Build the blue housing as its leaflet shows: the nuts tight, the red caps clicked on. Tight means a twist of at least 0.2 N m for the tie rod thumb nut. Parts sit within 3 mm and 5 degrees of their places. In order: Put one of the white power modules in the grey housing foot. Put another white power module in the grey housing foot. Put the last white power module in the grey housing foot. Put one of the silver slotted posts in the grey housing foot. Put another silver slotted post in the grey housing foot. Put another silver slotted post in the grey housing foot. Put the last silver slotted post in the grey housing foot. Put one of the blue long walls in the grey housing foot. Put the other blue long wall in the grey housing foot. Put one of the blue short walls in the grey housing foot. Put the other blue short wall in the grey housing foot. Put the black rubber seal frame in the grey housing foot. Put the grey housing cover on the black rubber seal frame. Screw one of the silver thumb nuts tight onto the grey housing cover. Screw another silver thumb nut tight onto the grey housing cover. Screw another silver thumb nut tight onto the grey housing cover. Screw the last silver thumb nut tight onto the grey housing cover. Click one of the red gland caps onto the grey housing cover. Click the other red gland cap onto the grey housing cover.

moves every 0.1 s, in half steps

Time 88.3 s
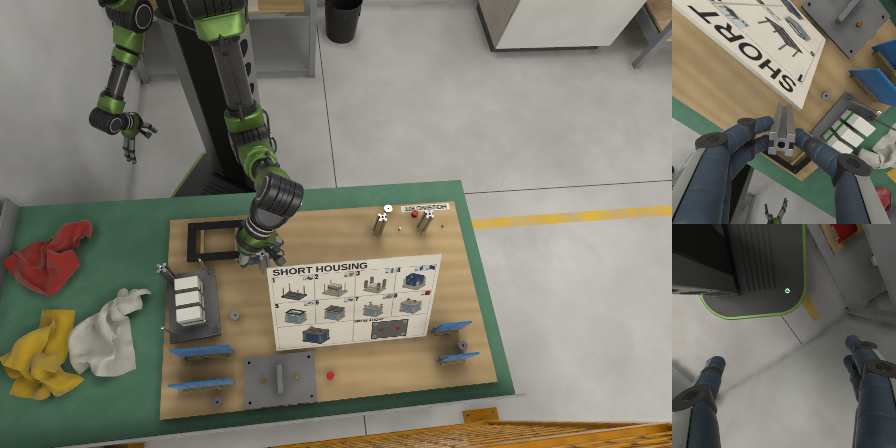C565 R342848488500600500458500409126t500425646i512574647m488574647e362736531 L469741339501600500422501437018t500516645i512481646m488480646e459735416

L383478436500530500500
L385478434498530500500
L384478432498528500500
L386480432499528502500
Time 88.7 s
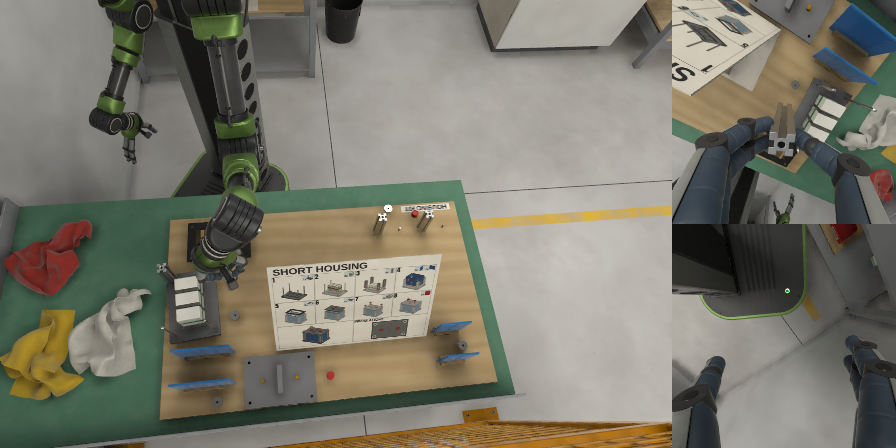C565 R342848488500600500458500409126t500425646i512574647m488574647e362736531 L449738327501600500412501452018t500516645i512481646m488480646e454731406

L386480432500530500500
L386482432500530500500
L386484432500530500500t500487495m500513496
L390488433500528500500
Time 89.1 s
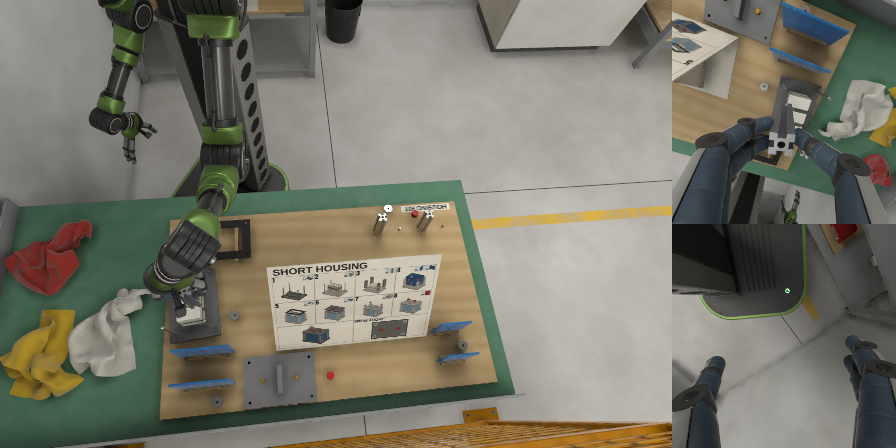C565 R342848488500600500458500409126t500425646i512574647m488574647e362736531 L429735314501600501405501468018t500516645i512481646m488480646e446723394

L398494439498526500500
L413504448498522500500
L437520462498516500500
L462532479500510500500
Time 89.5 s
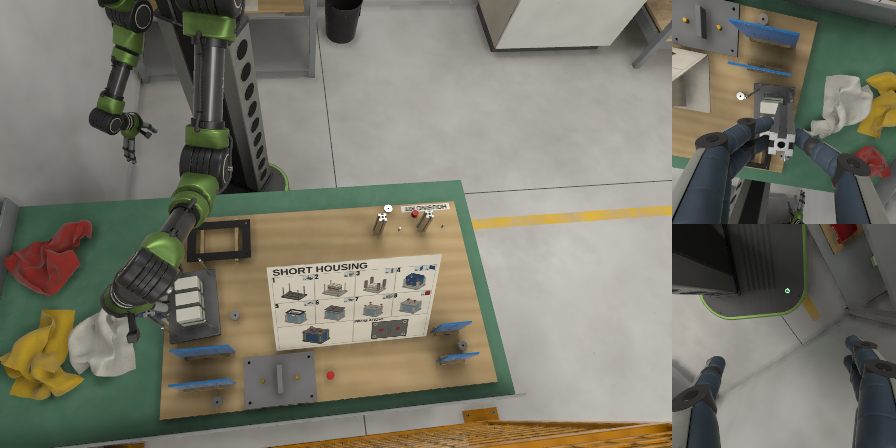C565 R341848488500600500458500409126t500425646i512574647m488574647e362736531 L415735305502600501402502481018t500516645i512481646m488481646e439715386

L482532492
L494524500498502500500
L500514502
L500508502
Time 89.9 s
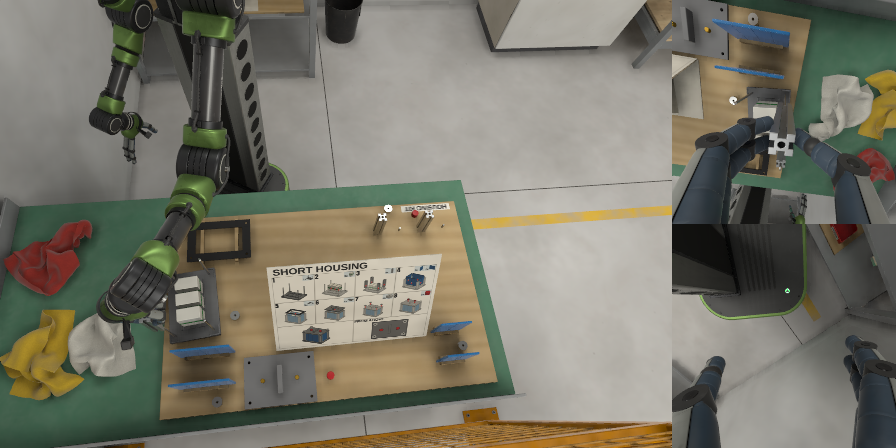C565 R342848488500600500458500409126t500425646i512574647m488574647e362736531 L411741303502600501401502484018t500516645i512481646m488481646e438715386

L500504502
hold
hold
hold
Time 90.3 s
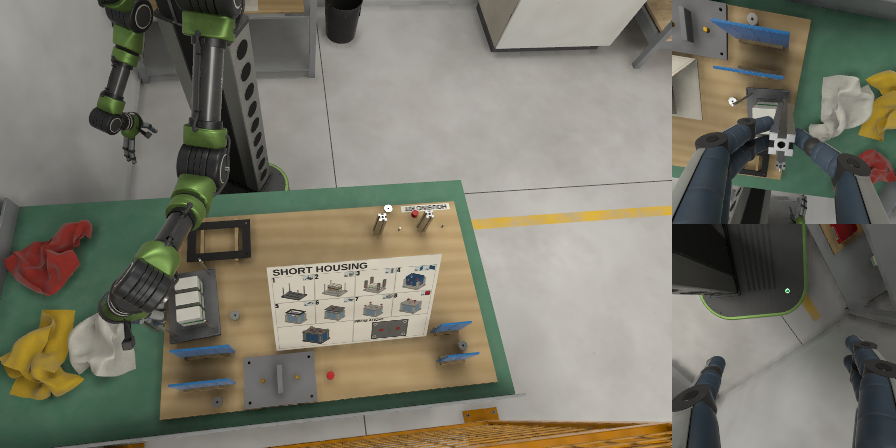C565 R342848488500600500458500409126t500425646i512574647m488574647e362736531 L411742303502600500401502484018t500516645i512481646m488481646e438715386

hold
hold
hold
L501498504
L503498505
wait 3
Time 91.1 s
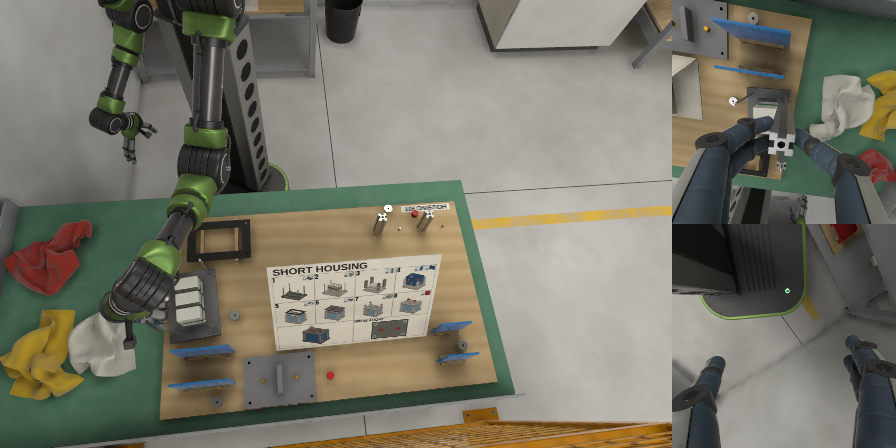C565 R342848488500600500458500409126t500425646i512574647m488574647e362736531 L412742303502600500401502484018t500516645i512481646m488481646e438716386

hold
L499500502
L499504502
L497508505
L499508504t500488495i500513495m500513495
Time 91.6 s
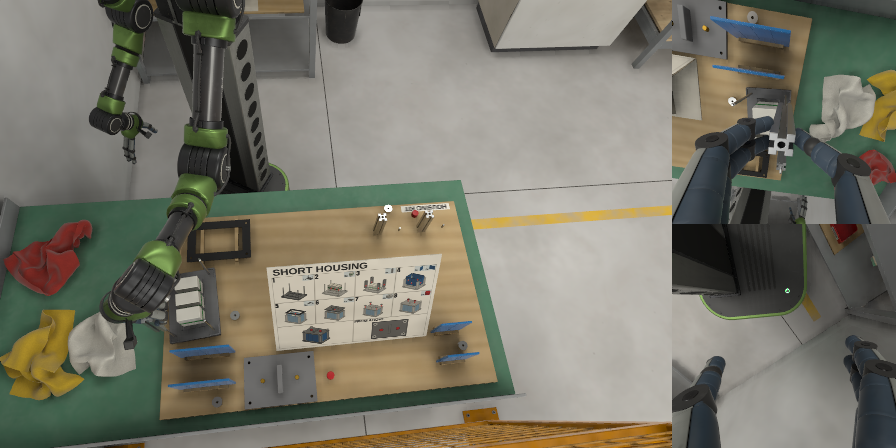C565 R342848488500600500458500409126t500425646i512574647m488574647e362736531 L411743303502600500401502484018t500516645i512481646m488481646e438716387

L499506504
L500504502
L500504502
L500504502
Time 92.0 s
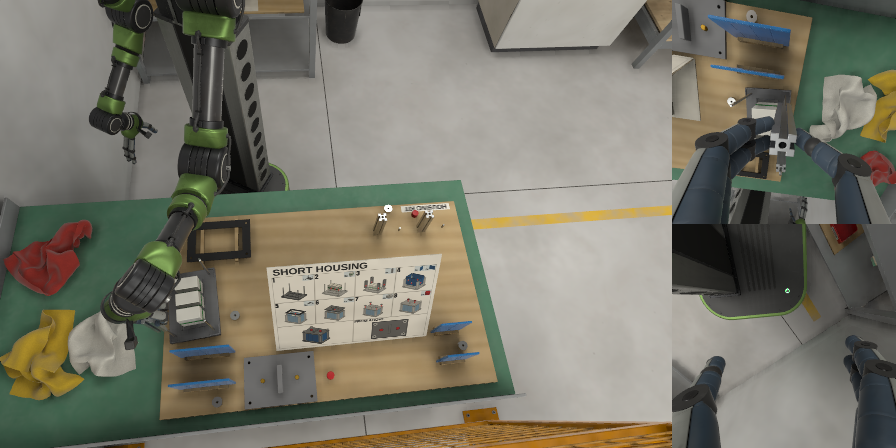C565 R342848488500600500458500409126t500425646i512574647m488574647e362736531 L411744303502600500401502484018t500516645i512482646m488481646e438716387

L501506504
L500498502
hold
hold
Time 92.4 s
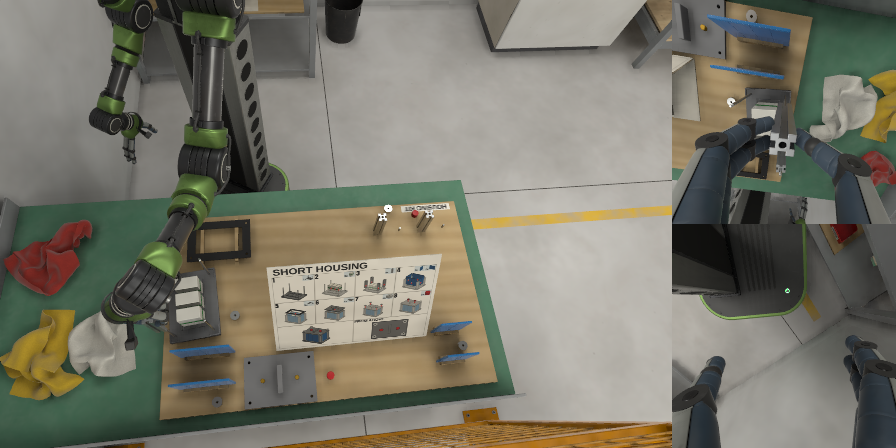C565 R342848488500600500458500409126t500425646i512574647m488574647e362736531 L411745303502600500401502484018t500517645i512482646m488481646e438716387

hold
L499496504
hold
hold
L500494502
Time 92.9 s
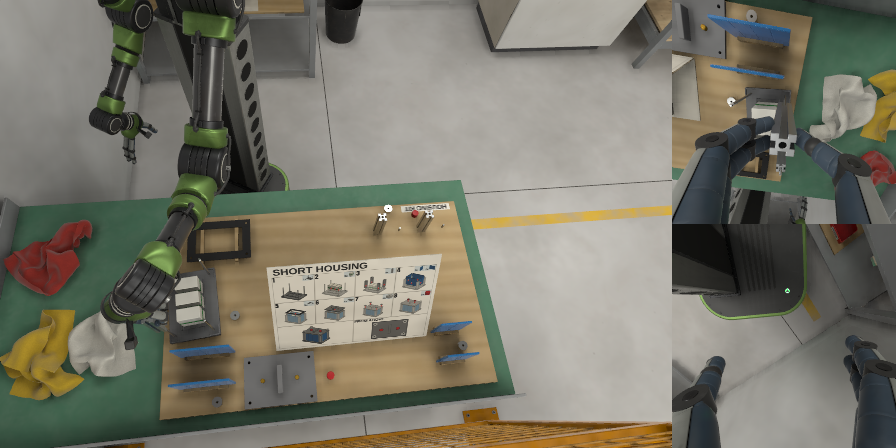C565 R342848488500600500458500409126t500425646i512574647m488574647e362736531 L411744303502600500401502484018t500517645i512482646m488481646e438716387

L500490502
L500488502
hold
hold
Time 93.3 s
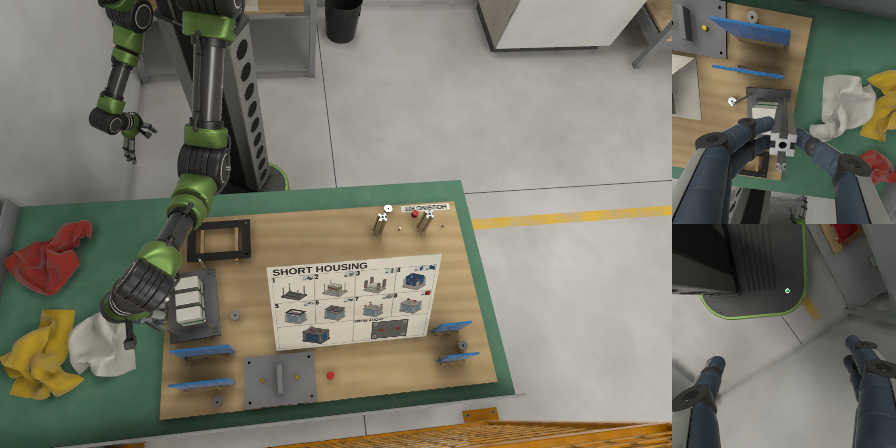C565 R342848488500600500458500409126t500425646i512574647m488574647e362736531 L411743303502600500401502484018t500517645i512482646m488481646e438716387

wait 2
L499496502
L497496503
hold
L497500503
L499502504
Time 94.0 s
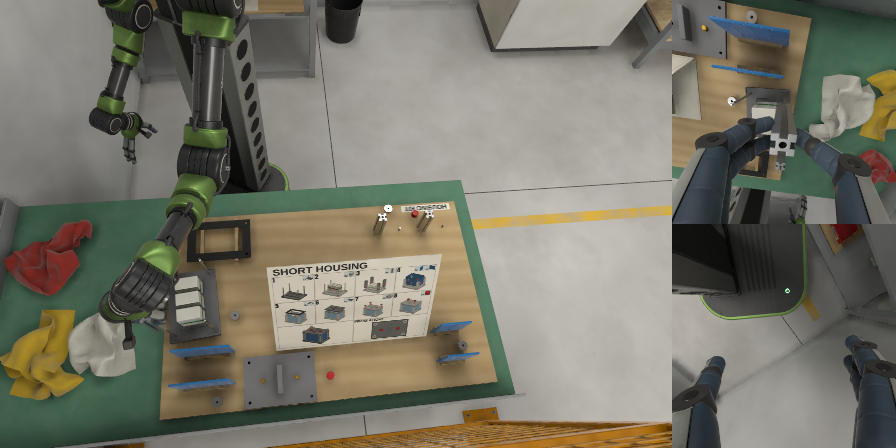C565 R342848488500600500458500409126t500425646i512574647m488574647e362736531 L411743303502600500401502484018t500517645i512482646m488481646e438716387

L499504504
L501504504
L500504502
L500504502
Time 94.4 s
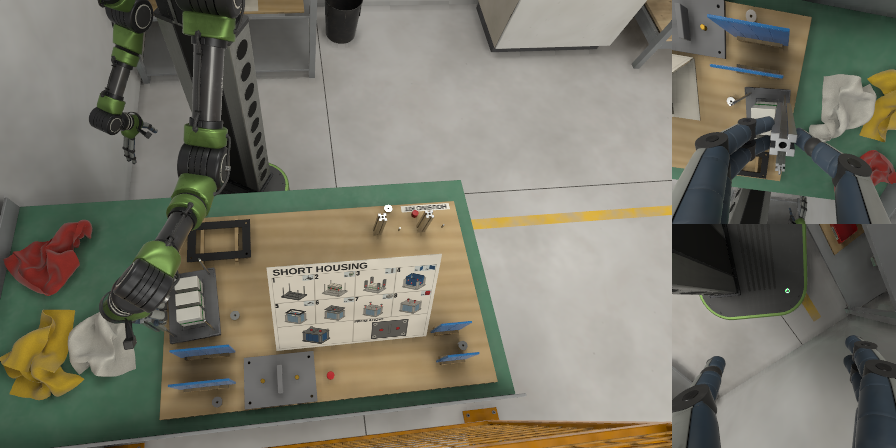C565 R342848488500600500458500409126t500425646i512574647m488574647e362736531 L411744303502600500401502484018t500517645i512482646m488481646e438716387

L500504502
L500504502
L501506504
hold
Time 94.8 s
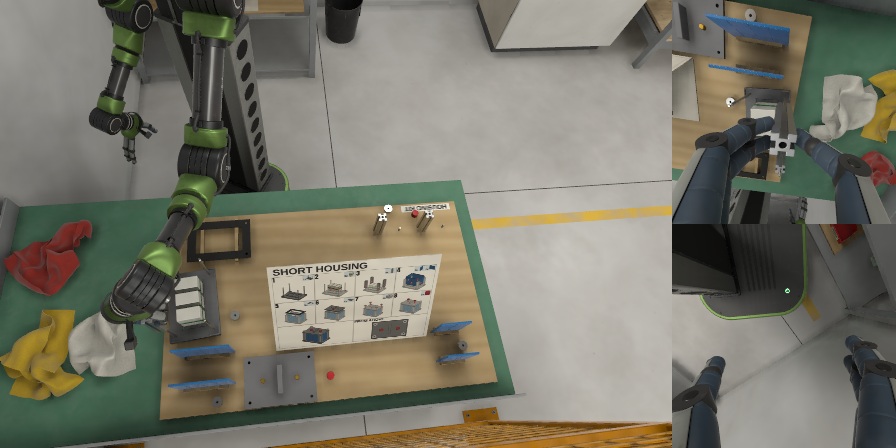C565 R342848488500600500458500409126t500425646i512574647m488574647e362736531 L411745303502600500401502484018t500517645i512482646m488481646e438717387

L499504504
L499504502
L499506502
hold
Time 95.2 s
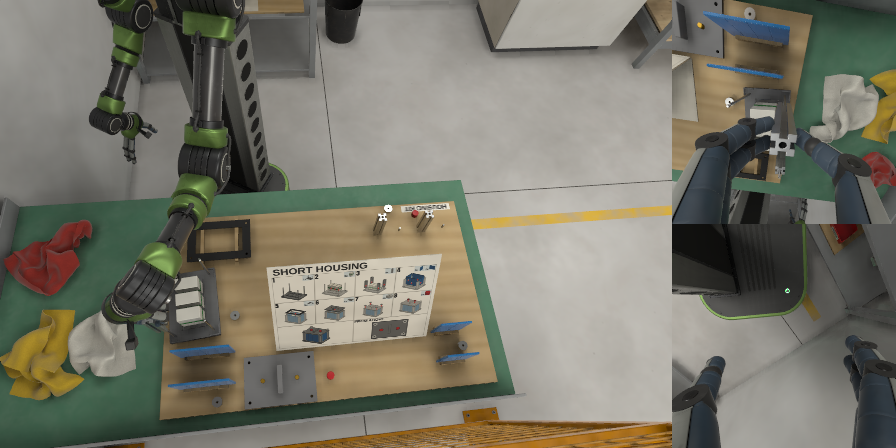C565 R342848488500600500458500409126t500425646i512574647m488574647e362736531 L411747303502600500401502484018t500517645i512482646m488481646e438717388

hold
hold
L500500502
L502512501500494502500
L502530501500490502500
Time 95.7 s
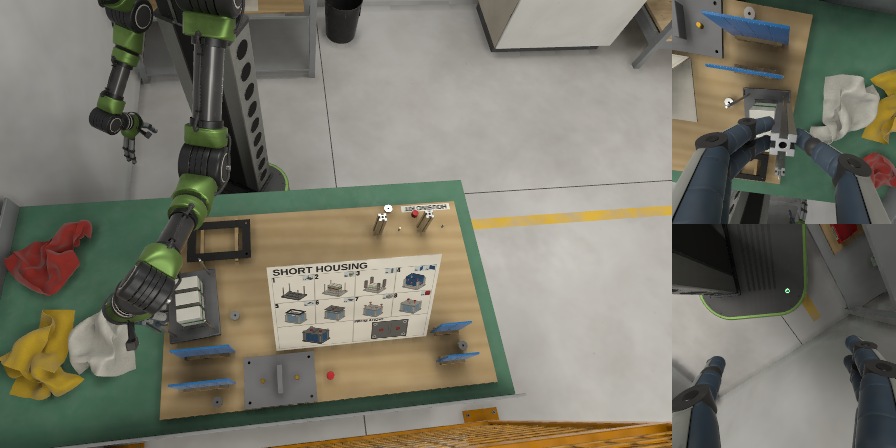C565 R342848488500600500458500409126t500425646i512574647m488574647e362736531 L411748303501600500401501483018t500517645i512482646m488481646e438717388

L503560503
L503586503502496500500
L503604503503498497500
L501606504503500497500
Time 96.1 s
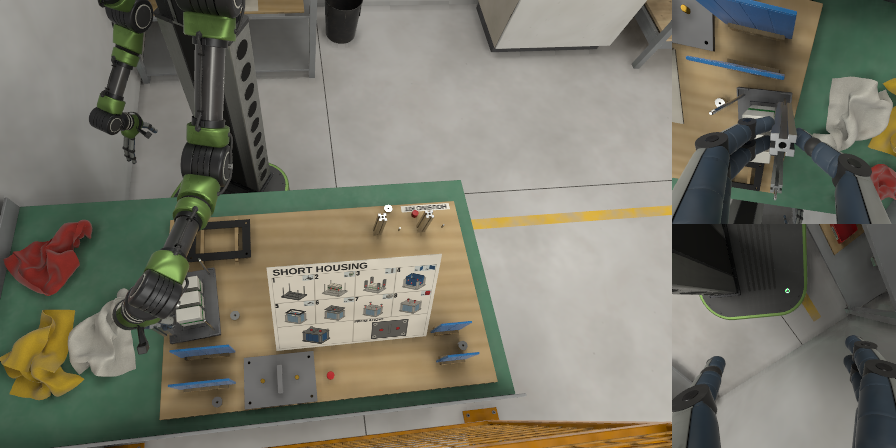C565 R342848488500600500458500409126t500425646i512574647m488574647e362736531 L411761303501600502402502479018t500517645i512482646m488481646e439720390

L501588504503500497500
L501564504
L501538504
L501522504
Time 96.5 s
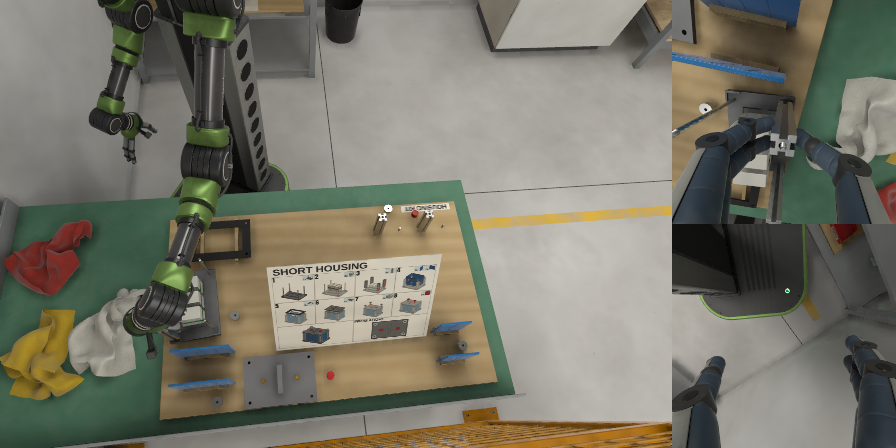C565 R341848488500600500458500409126t500425646i512574647m488574647e362736531 L411774303502600504402503479018t500517645i512482646m488481646e439720391

L501512504
L499508504t500487496i500511497
L499504502495500503500
L498502500489500507500
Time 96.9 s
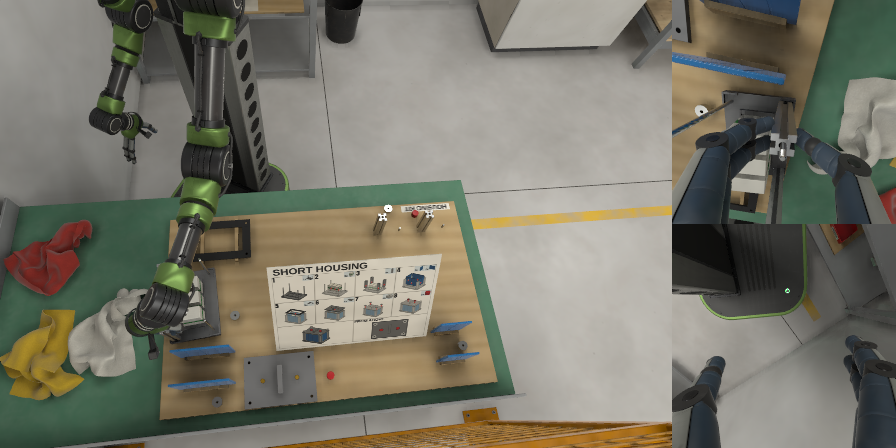C565 R342848488500600500458500409126t500425646i512574647m488574647e362736531 L411776303502600503402503479018t500517645i512482646m488481646e439720391

hold
L500498502
hold
hold
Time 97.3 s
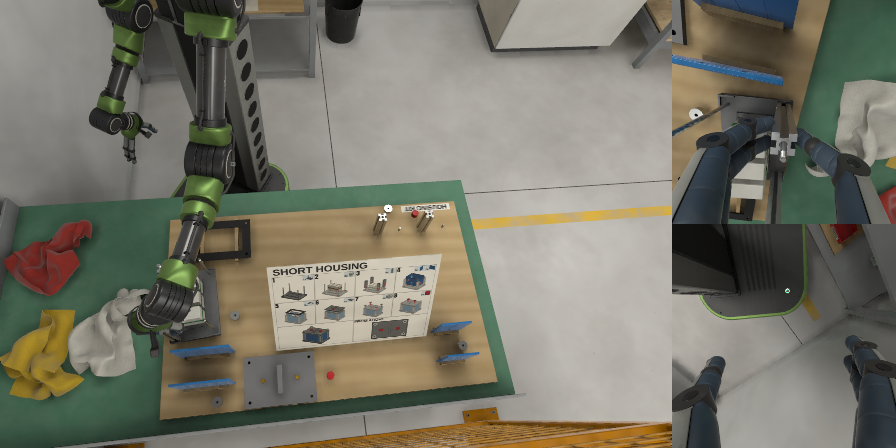C565 R342848488500600500458500409126t500425646i512574647m488574647e362736531 L411777303499600499402499479018t500517646i512482646m488481646e440722393

hold
hold
L498498500
hold
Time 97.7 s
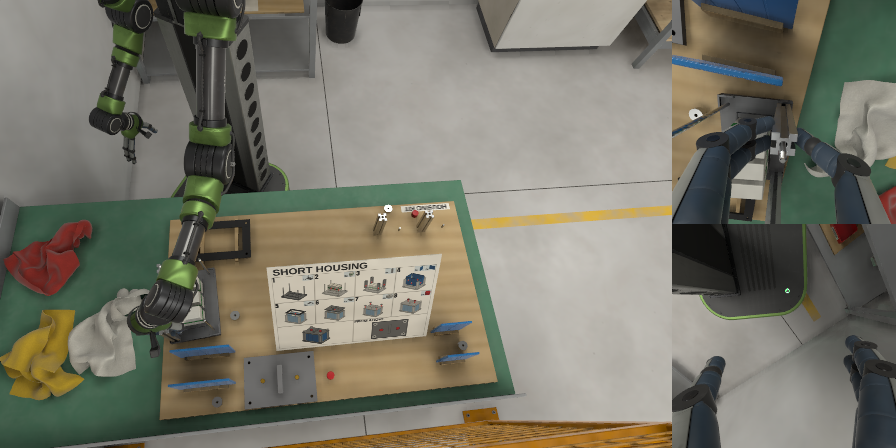C565 R342848488500600500458500409126t500425646i512574647m488574647e362736531 L411777303499600499402499479018t500517646i512482646m488482646e440722393

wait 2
Lt500493498i500506498m500506498
Lt500501500i500501500m500501500
Lt500502500i500499500m500499500
Lt500503500i500498500m500498500
Lt500503500i500496500m500497500
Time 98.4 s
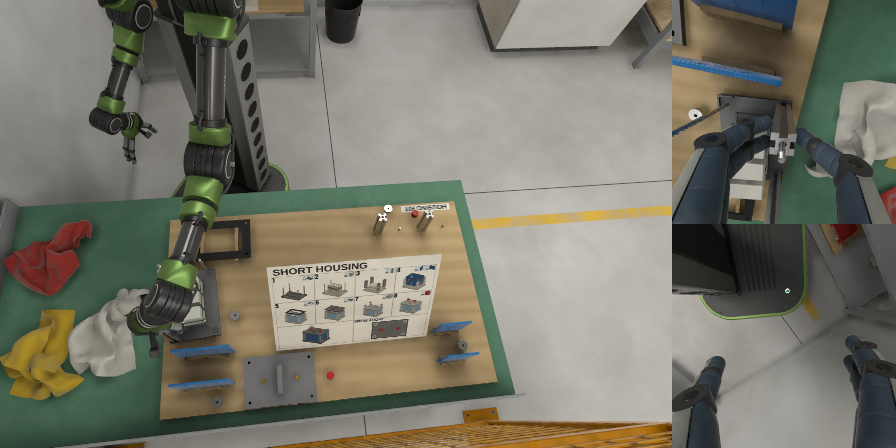C565 R342848488500600500458500409126t500425646i512574647m488574647e362736531 L411777303499600499402499479023t500519646i512479647m488479646e439722393

Lt500509500i500492500m500492500
Lt500515500i500486500m500485500
Li500490500m500489500
Lm500494500
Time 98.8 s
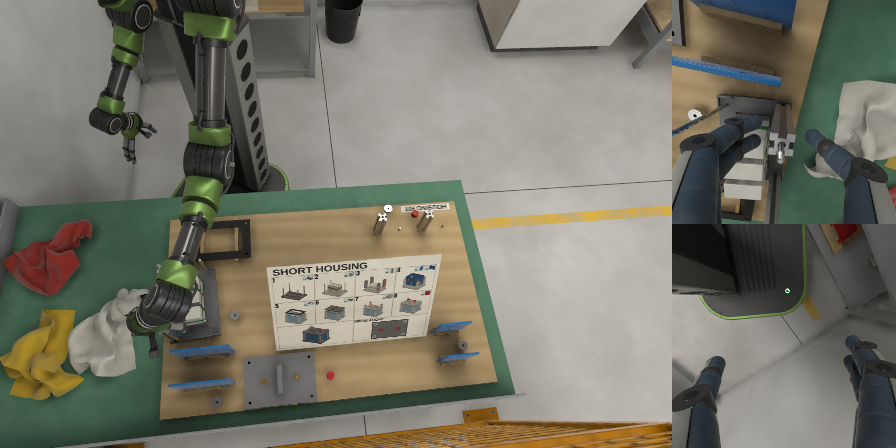C565 R342848488500600500458500409126t500425646i512574647m488574647e362736531 L411777303499600499402499479049t500533646i512467647m488467646e439722393

Li500498500
hold
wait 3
L500480502
L500446502
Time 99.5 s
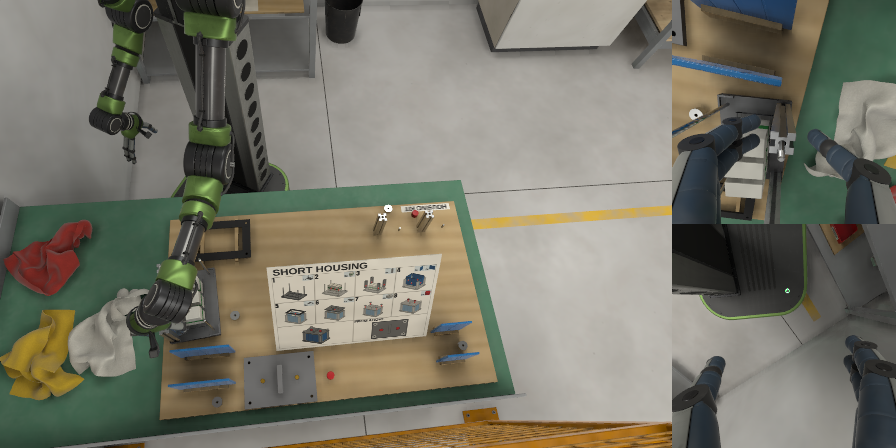C565 R342848488500600500458500409126t500425646i512574647m488574647e362736531 L411775303499600499402499479051t500535646i512466647m488466646e439722393

L508412508500498500500
L523396517500494500500
L548406535500486500500
L577432553500478500500
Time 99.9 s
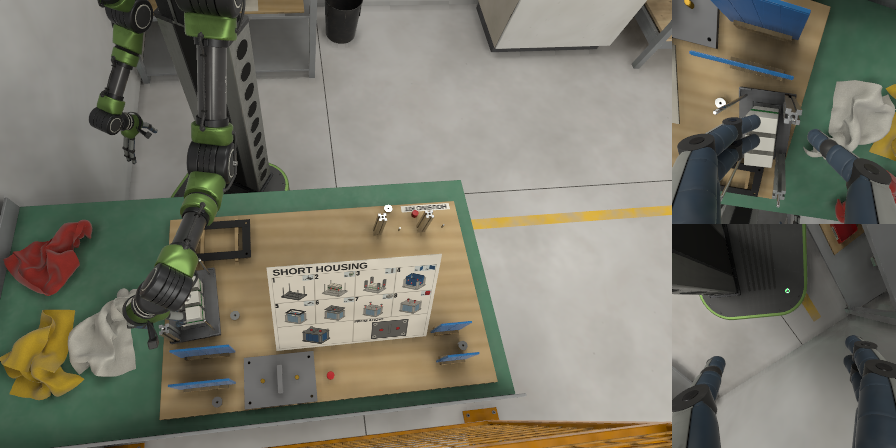C565 R341848488500600500458500409126t500425646i512574647m488574647e362736531 L416759306499600498403499475051t500535646i512466647m488466646e441723394

L598460568502472500500
L610476576502468500500
L612484577504466499500
L614488577502466500500
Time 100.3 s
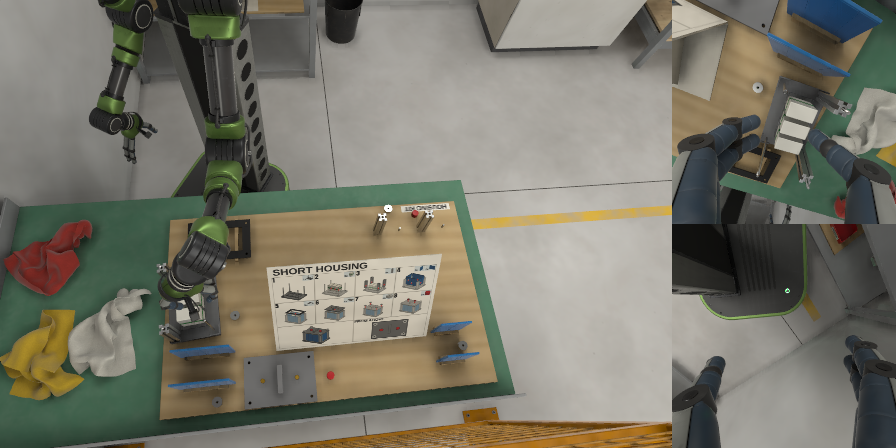C565 R342848488500600500458500409126t500425646i512574647m488574647e362736531 L434754318499600499410499457051t500535646i512466647m488466646e447731405

L614490577502468500500
L612492577502468500500
L612492577502468500500
L612492577501466498500
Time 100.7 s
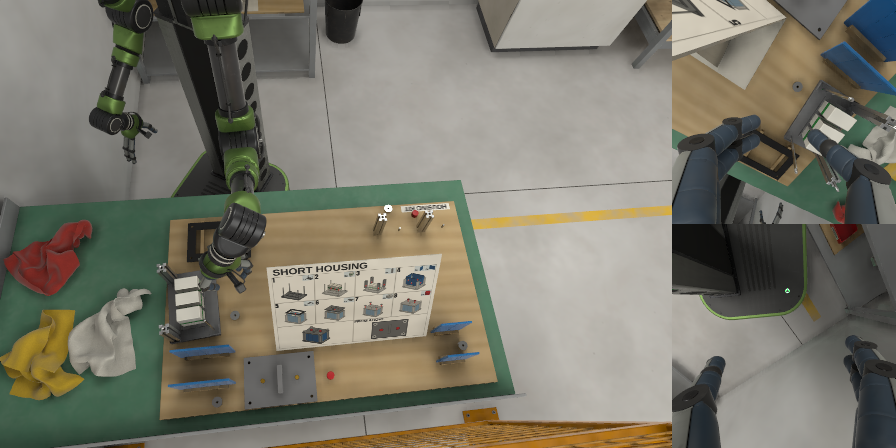C565 R342848488500600500458500409126t500425646i512574647m488574647e362736531 L454753331499600499420499440051t500535646i512466647m488466646e453736417

L614494577501466498500
L614496575501466498500
L614500575502466500500
L613502573502466500500
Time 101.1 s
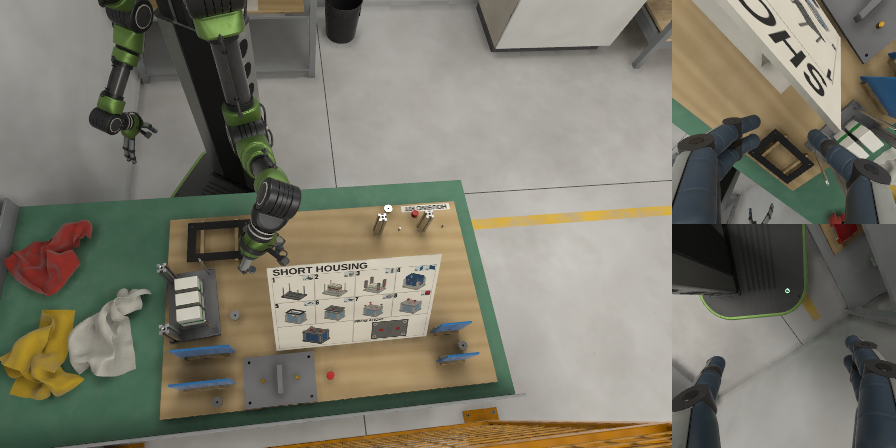C565 R342848488500600500458500409126t500425646i512574647m488574647e362736531 L474753344500600499434499425051t500535646i512466647m488466646e457739426

L614504570502466500500
L616506568502466500500
L617506565500466498500
L619506565500464498500
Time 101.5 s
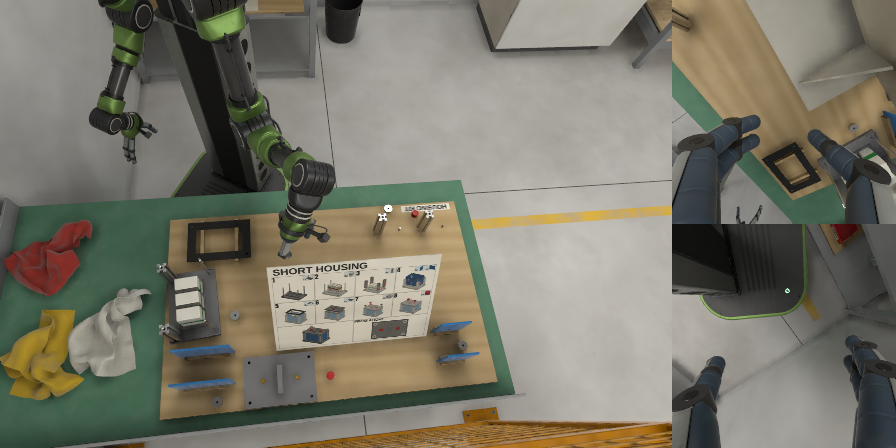C565 R342848488500600500458500409126t500425646i512574647m488574647e362736531 L494754355499600499451499413051t500535646i512466647m488466646e460740432

L621506563501464498500
L621504563502462500500
L620504561502464500500
L618506561500464500500
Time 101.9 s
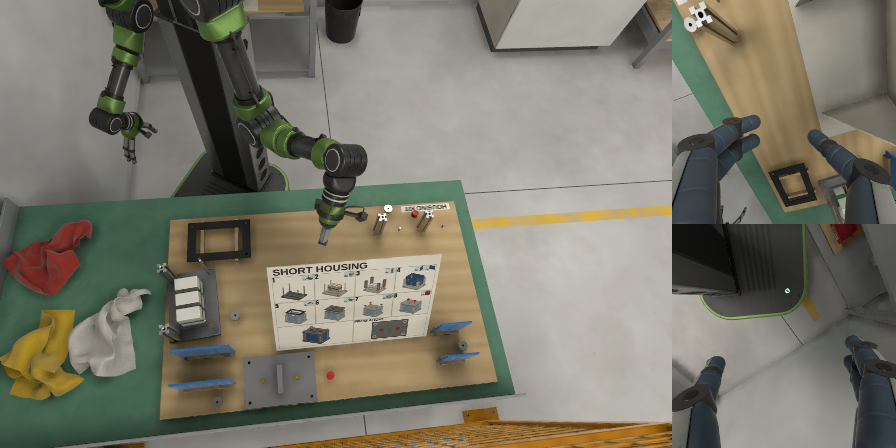C565 R342848488500600500458500409126t500425646i512574647m488574647e362736531 L515755366499600500471499404051t500535646i512466647m488466646e465740435

L618506561500464498500
L618508561501462498500
L618508561501462498500
L618512561501464498500
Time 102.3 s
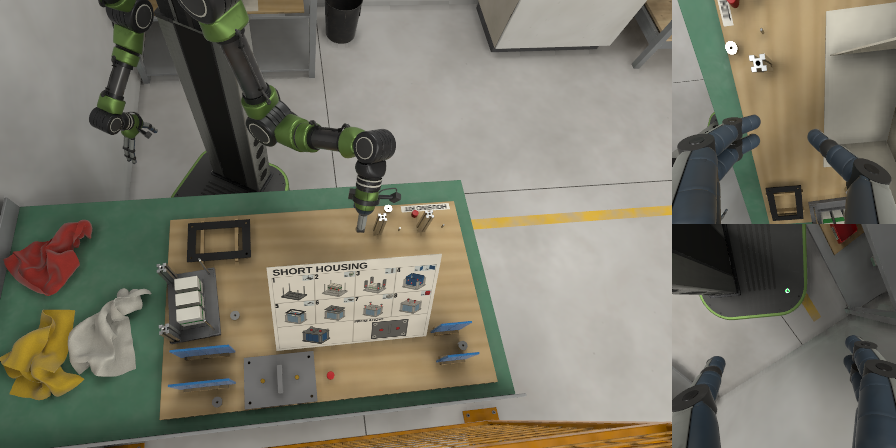C565 R342848488500600500458500409126t500425646i512574647m488574647e362736531 L536757376499600500493500400051t500535646i512466647m488466646e471739436

L609520557500466498500
L595530550500472498500
L569542536500478498500
L536550520
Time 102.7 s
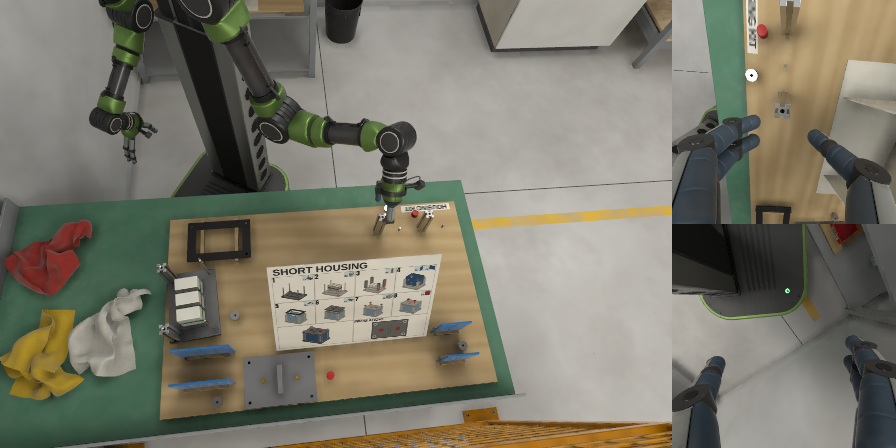C565 R342848488500600500458500409126t500425646i512574647m488574647e362736531 L552763384499600499509500400051t500535646i512466647m488466646e478737437

L512548507
L499534502
L498520500
hold
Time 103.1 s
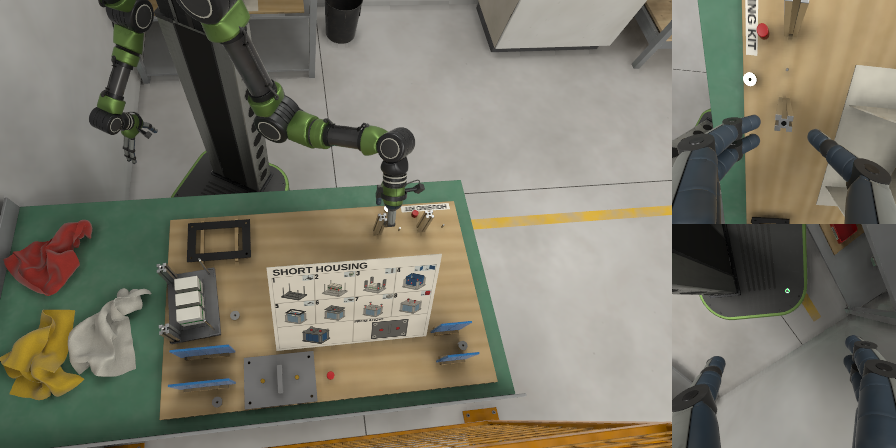C565 R342848488500600500458500409126t500425646i512574647m488574647e362736531 L552768384500600500510500401051t500535646i512466647m488466646e476738438

hold
hold
hold
L499512502t500495500i500504500m500504500
L499526502i500505500m500505500
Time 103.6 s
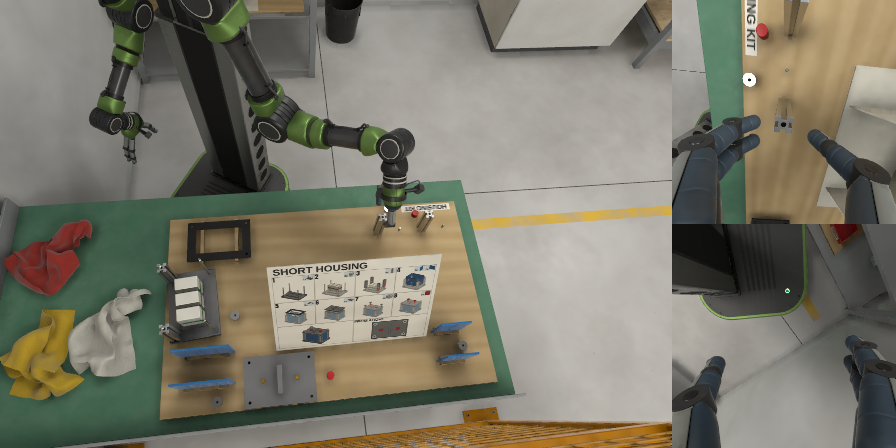C565 R342848488500600500458500409126t500425646i512574647m488574647e362736531 L552769384500600500510500401050t500534646i512467647m488467646e476738438

L499542502t500495500i500505500
L499544502t500494500i500505500m500505500
L499540502t500494500i500505500m500505500
L500530502t500494500i500505500m500505500
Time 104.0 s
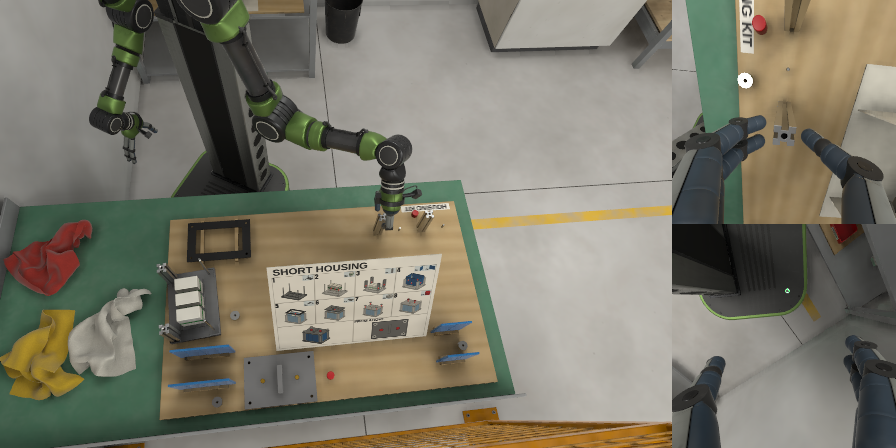C565 R342848488500600500458500409126t500425646i512574647m488574647e362736531 L552777384500600500510500401037t500527646i512473647m488473646e475738439

L498520500t500494500i500505500m500505500
L498512500t500494500i500505500m500505500
L498506500t500494500i500505500m500505500
Lt500494500i500505500m500505500
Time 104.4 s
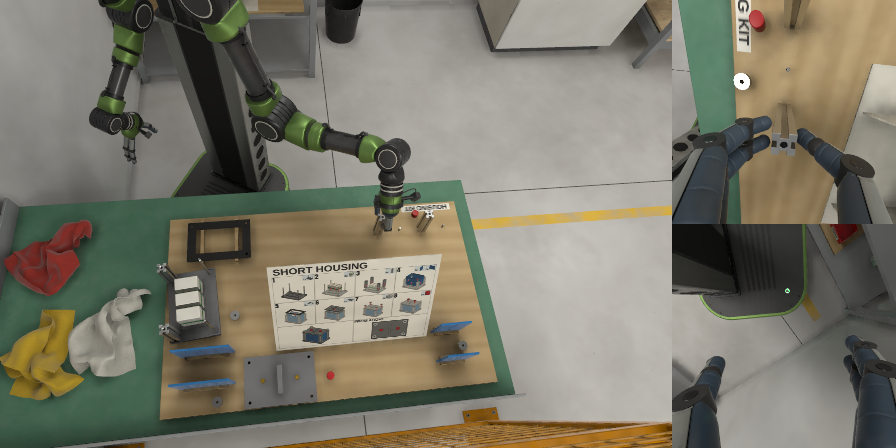C565 R342848488500600500458500409126t500425646i512574647m488574647e362736531 L553780384500600500510500401024t500520646i512479647m488479646e474738439

Lt500494500i500505500m500505500
Lt500498499i500501500m500501500
Lt500493497i500505498m500504499
Lt500488494i500509496m500508497
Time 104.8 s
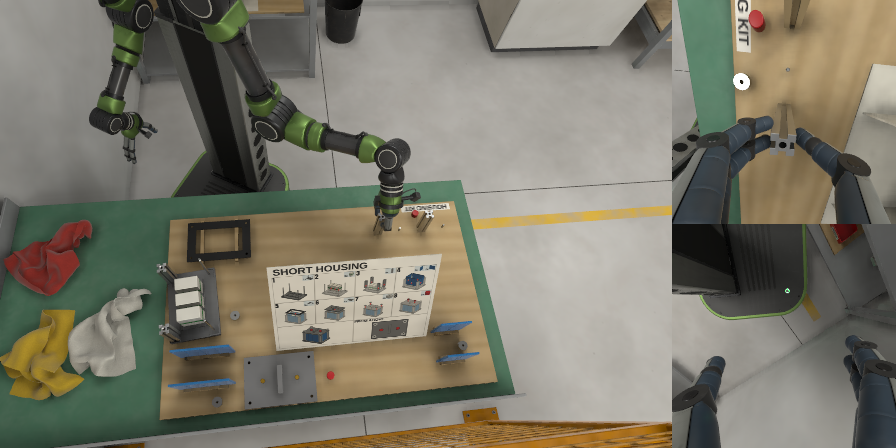C565 R342848488500600500458500409126t500425646i512574647m488574647e362736531 L553780384500600500510500401020t500518646i512480647m488480647e474738439

Lt500484493i500513495m500511496
Lm500511496
hold
L499492502t500486495
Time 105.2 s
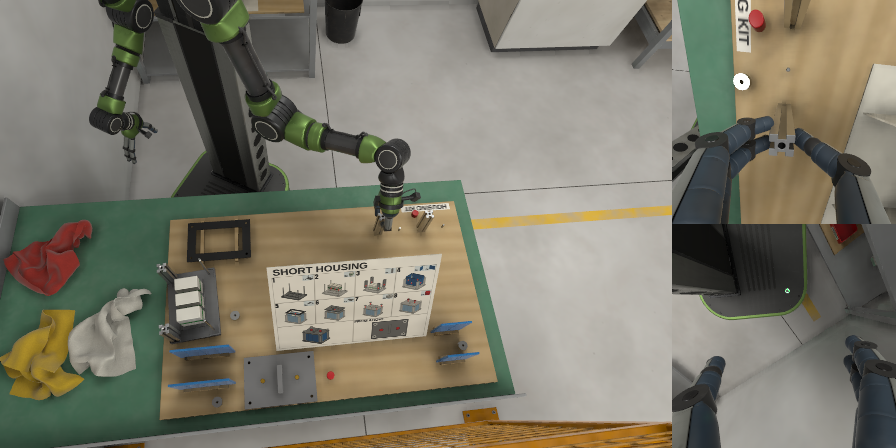C565 R342848488500600500458500409126t500425646i512574647m488574647e362736531 L553780384500600500510500401018t500516645i512480646m488481646e474738439

L498464500
L491432498500502500500
L465414484500510500500
L433418469500522500500
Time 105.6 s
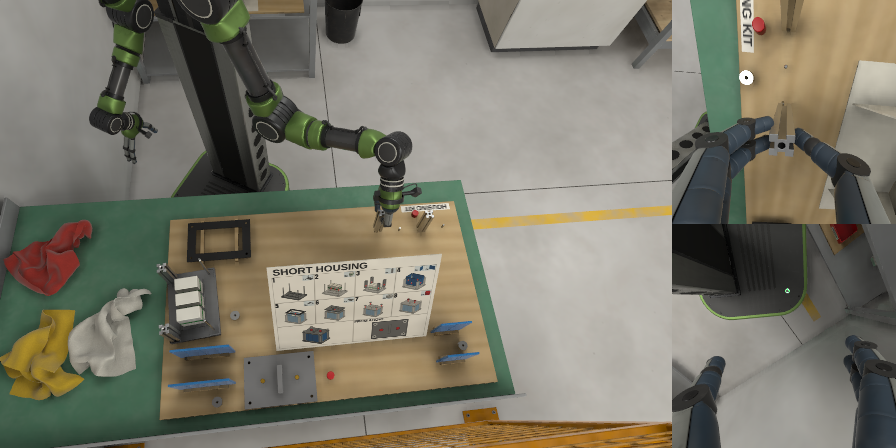C565 R342848488500600500458500409126t500425646i512574647m488574647e362736531 L550770383500600500507500400018t500516645i512480646m488481646e475738439

L406432453500530500500
L394446446500534500500
L389456443500536502500
L387462444500538502500
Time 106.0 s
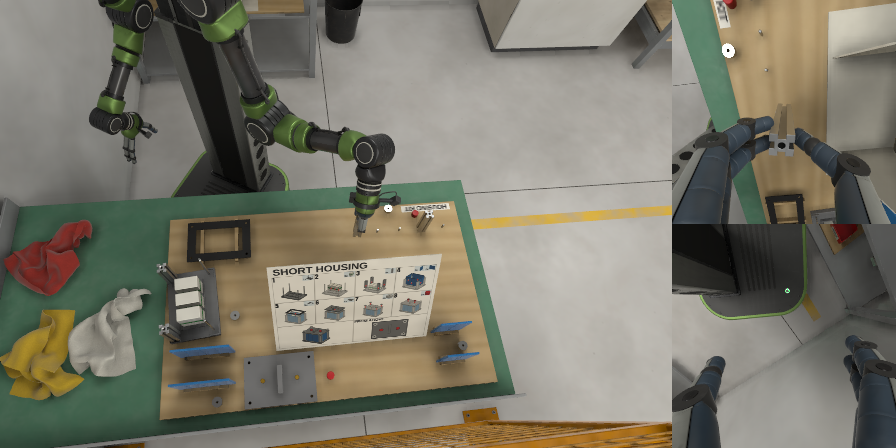C565 R342848488500600500458500409126t500425646i512574647m488574647e362736531 L532760374500600500487500401018t500516645i512480646m488481646e470739437

L385464444500538502500
L385466444500538502500
L385464442500538502500
L386464442500538500500
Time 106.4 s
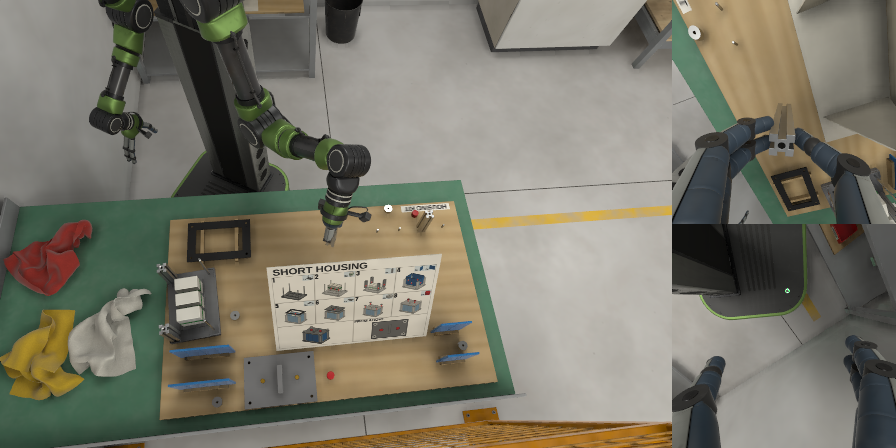C565 R342848488500600500458500409126t500425646i512574647m488574647e362736531 L512755364500600501465501406018t500516645i512480646m488481646e466740434

L386464442498538500500
L386466442498538500500
L386466442499538502500
L386466442500538502500
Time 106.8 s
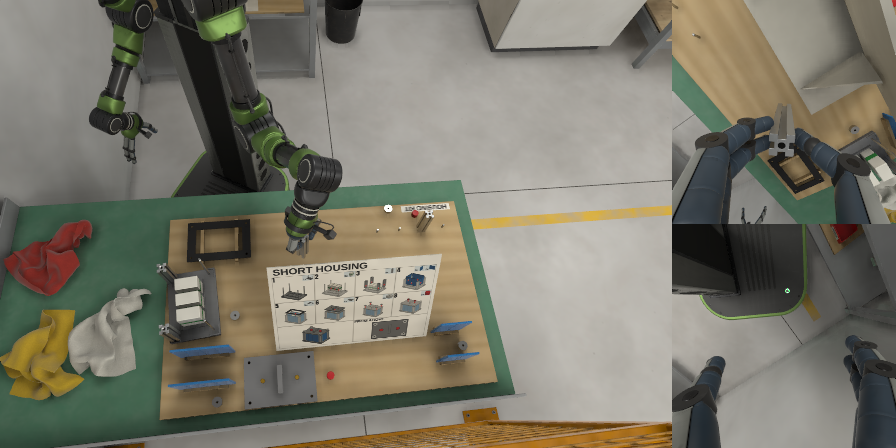C565 R342848488500600500458500409126t500425646i512574647m488574647e362736531 L495750354501600500447500415018t500516645i512480646m488481646e463739430

L386466442500538502500
L388466439500538500500
L389466437500536500500
L391466435498536500500
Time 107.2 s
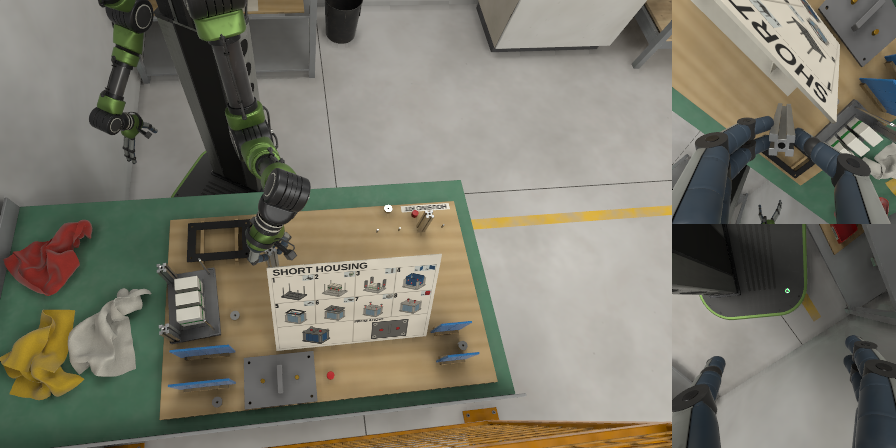C565 R342848488500600500458500409126t500425646i512574647m488574647e362736531 L474744342501600501427501431018t500516645i512480646m488481646e460737421

L394468432499538502500
L397468427500540502500
L402470420500540500500
L405472417500540500500
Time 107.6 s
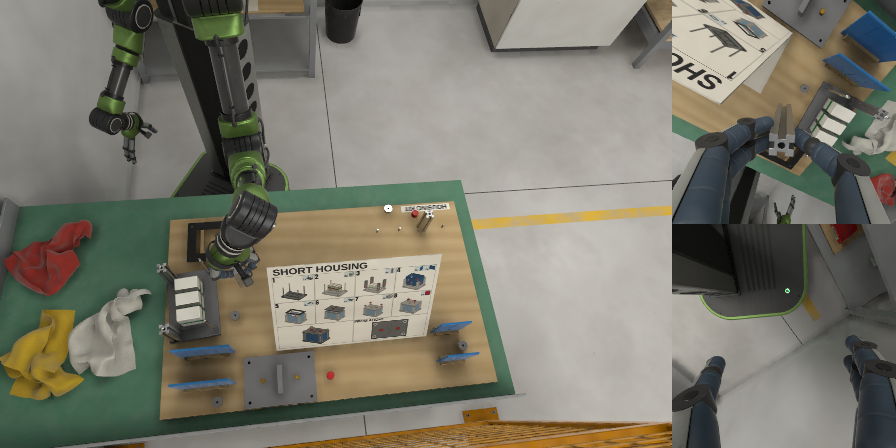C565 R342848488500600500458500409126t500425646i512574647m488574647e362736531 L456739329501600501413501450018t500516645i512480646m488481646e457732409

L408474414498540500500
L413476415500542500500
L420484419500540500500
L431494431500538500500
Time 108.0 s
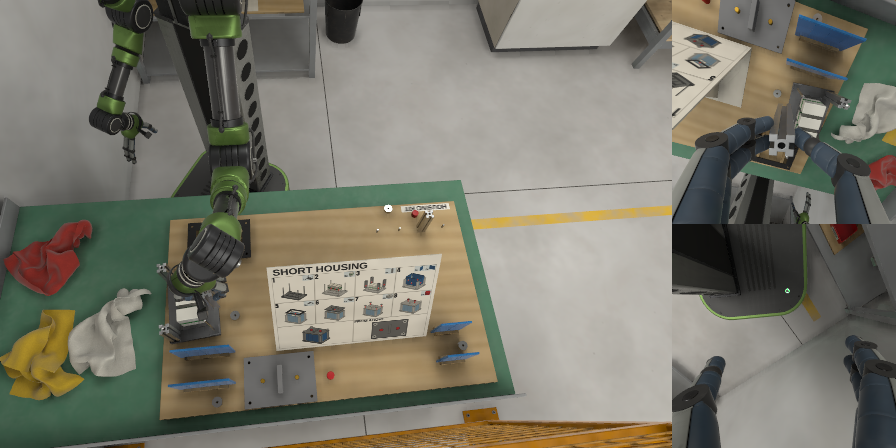C565 R342848488500600500458500409126t500425646i512574647m488574647e362736531 L441736313502600501404502473018t500516645i512480646m488481646e452723394

L451512451500528500500
L468526471498520500500
L485528489
L493522498498504500500
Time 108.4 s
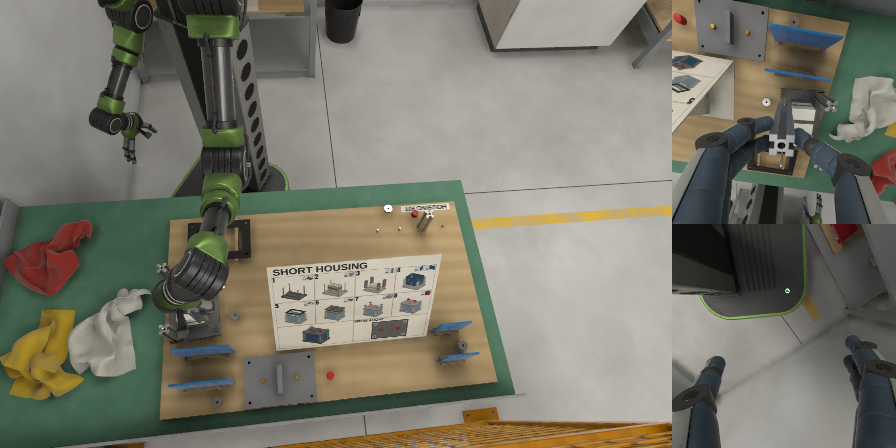C565 R342848488500600500458500409126t500425646i512574647m488574647e362736531 L436740308502600501401502484018t500516645i512480646m488481646e449719389

L499512502
L500508502
L501504504
L500502502
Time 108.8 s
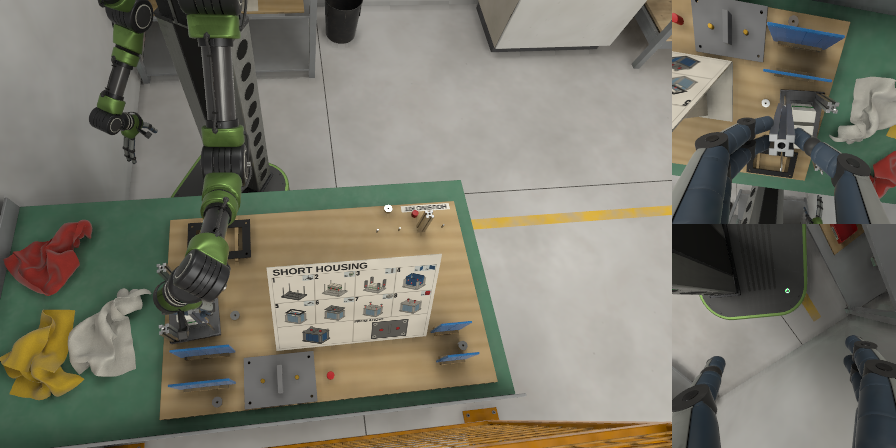C565 R342848488500600500458500409126t500425646i512574647m488574647e362736531 L436742308502600501401502484018t500516645i512480646m488481646e449719390

hold
hold
Lt500487495i500513495m500512496
hold
hold
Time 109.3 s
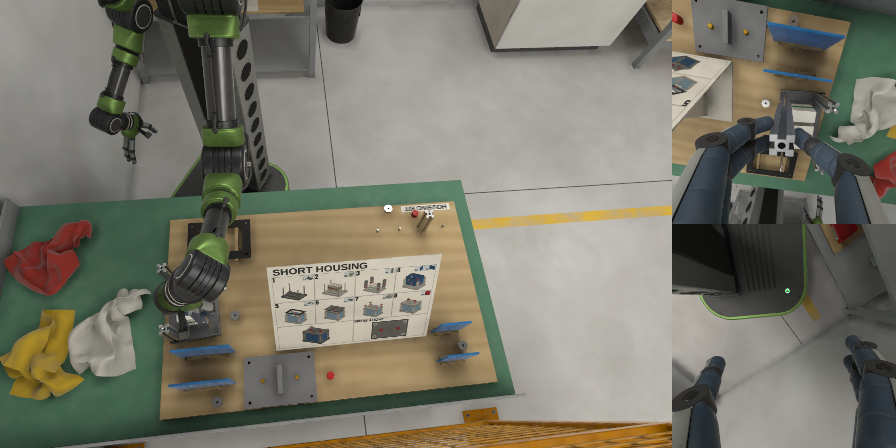C565 R342848488500600500458500409126t500425646i512574647m488574647e362736531 L436742308502600501401502484018t500516645i512481646m488481646e449719390

hold
L499498504
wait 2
L497500503500502500500
L496502501
L496502501
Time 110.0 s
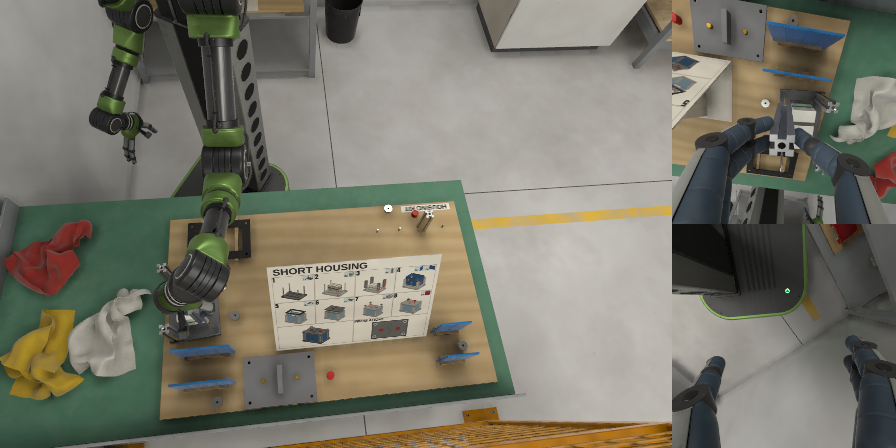C565 R342848488500600500458500409126t500425646i512574647m488574647e362736531 L436742308502600501401502485018t500516645i512481646m488481646e449720390

L498500500500502500500
L499500502
hold
hold
